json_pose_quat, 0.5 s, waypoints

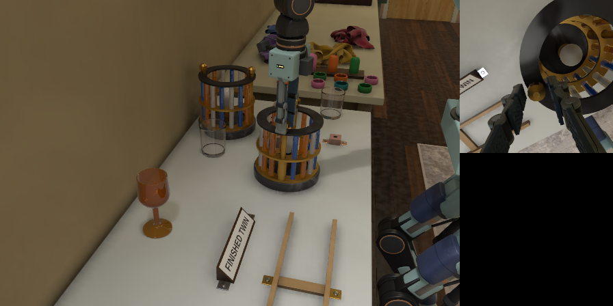R 496 162 197, 0 0 -100, -28 -96 0, 34. Base. Camera 371 1114 669, 23 -83 -51, -96 -27 0
{"arm": {"position": [0.496, 0.162, 0.197], "rotation": [0.001, 0.990, -0.142, -0.001], "gripper": 0.034}, "base": [0.000, 0.000, 0.000]}

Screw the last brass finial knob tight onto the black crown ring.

{"arm": {"position": [0.496, 0.161, 0.196], "rotation": [-0.001, 0.987, 0.163, 0.001]}}
